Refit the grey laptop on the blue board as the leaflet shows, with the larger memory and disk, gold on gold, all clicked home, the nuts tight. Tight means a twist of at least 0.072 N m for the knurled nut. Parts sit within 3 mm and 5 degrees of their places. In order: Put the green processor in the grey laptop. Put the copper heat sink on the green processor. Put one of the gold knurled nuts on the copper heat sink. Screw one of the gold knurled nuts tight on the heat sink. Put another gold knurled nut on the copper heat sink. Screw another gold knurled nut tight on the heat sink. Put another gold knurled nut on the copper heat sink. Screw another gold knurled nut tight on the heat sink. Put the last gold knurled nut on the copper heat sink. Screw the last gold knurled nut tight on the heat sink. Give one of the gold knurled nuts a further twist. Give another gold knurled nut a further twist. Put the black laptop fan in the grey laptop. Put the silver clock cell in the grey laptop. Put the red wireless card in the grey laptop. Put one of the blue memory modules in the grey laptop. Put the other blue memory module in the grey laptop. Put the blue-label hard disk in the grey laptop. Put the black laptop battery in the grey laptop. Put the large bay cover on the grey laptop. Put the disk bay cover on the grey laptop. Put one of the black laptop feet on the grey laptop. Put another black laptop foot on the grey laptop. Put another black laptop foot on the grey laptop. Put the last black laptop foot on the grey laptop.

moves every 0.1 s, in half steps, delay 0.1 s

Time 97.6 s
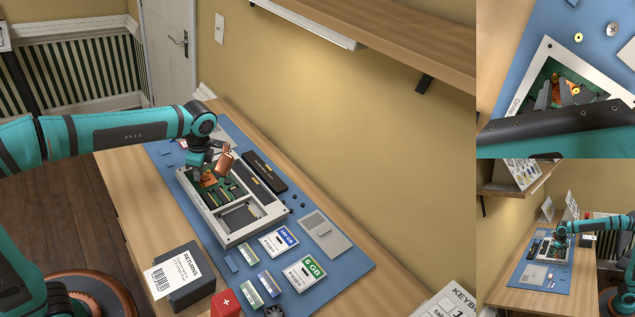C542 R484676420500600500520500598016

R479498508
R471496506
R469496506
R478496500
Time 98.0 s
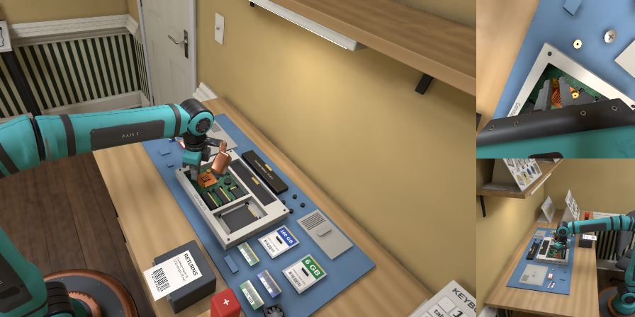C542 R480676421500600500520500598016

R489498494
R504498491
R516498491
R525498491
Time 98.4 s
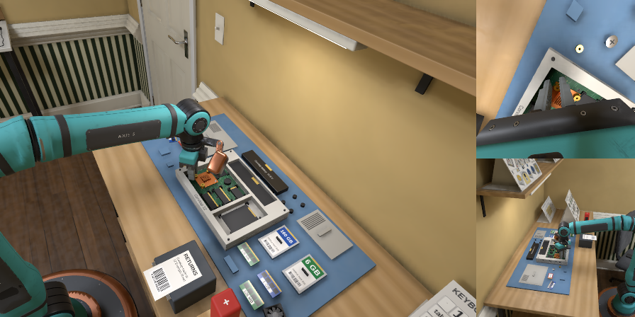C542 R480676421500600500520500598016

R527498493
R522498496
R511498504
R493498507
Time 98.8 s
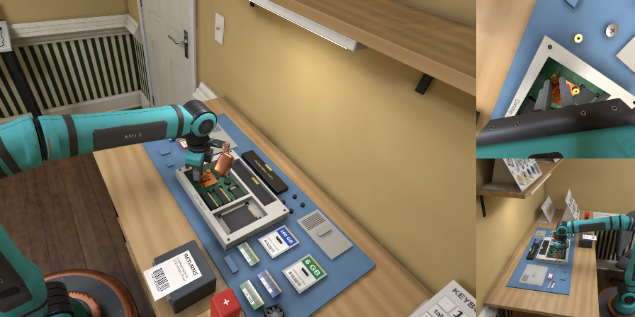C542 R484676420500600500520500598016

R479498508
R469498506
R469498506
R476496501
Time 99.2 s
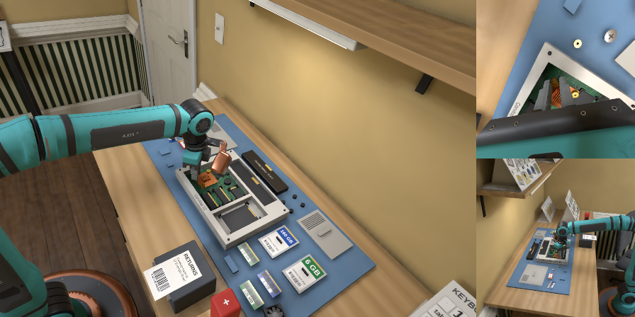C542 R480676422500600500520500598016

R487498495
R504498491
R518498490
R527498491
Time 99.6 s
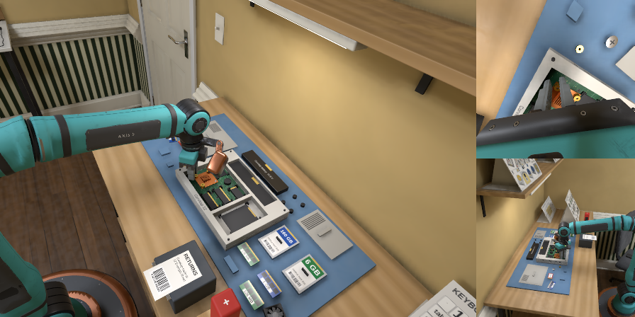C542 R480676421500600500520500598016

R527498492
R520498498
R511498504
R493498507
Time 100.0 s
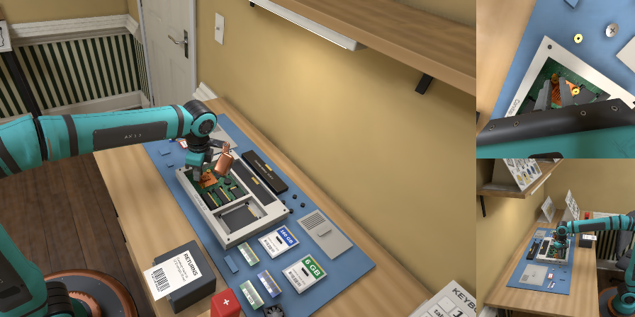C542 R484676420500600500520500598016

R479496506
R478496504
hold
hold
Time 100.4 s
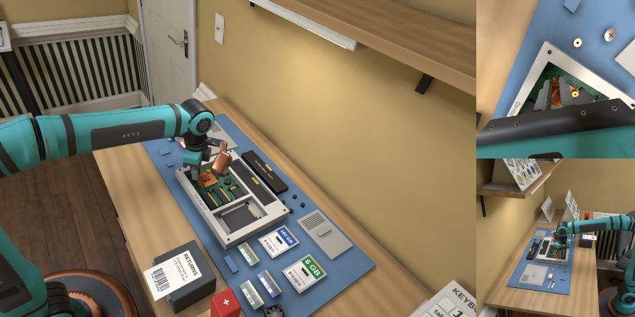C542 R482676421500600500520500598016

hold
R488498502
R478498504
R478498500
R487498495
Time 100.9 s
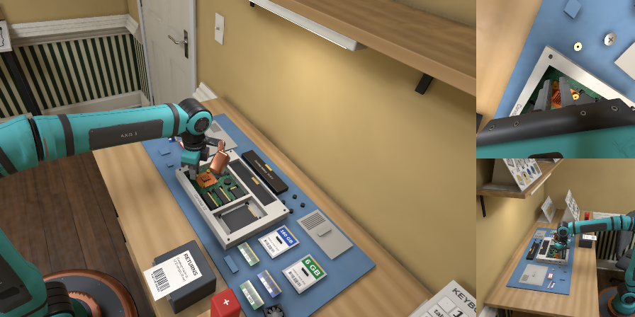C542 R479676422500600500520500598016

R502498491
R516498491
R527498492
R529498492
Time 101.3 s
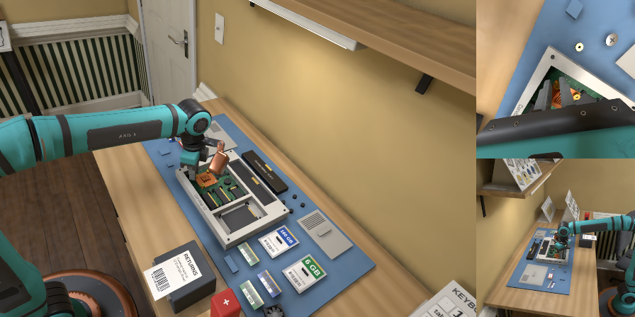C542 R481676421500600500520500598016

R520498498
R509498504
R489498508
R475498507500492498503
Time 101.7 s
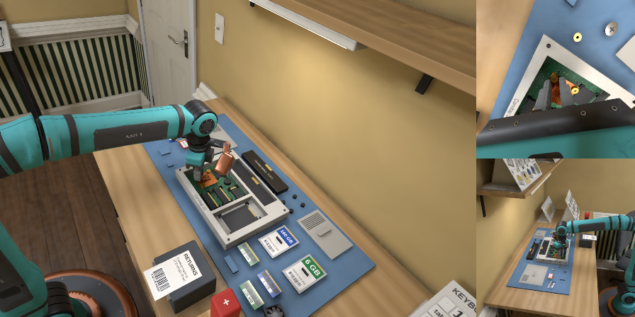C542 R484676421500600500520500598016

R474498501500456500500
R483498497500414500500
R495500495500384500500
R498500494500372500500
